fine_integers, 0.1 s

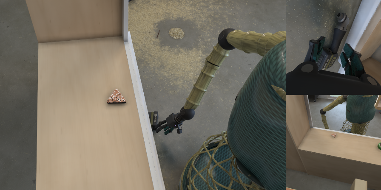R 527 -111 122, 44 35 -83, 62 55 56, 58. Camera 144 818 1846, 30 -51 -81, -82 -57 5
52662,-11100,12153,11473,25196,7537,5819

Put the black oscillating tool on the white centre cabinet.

54647,-10207,10415,11421,25229,7554,5820
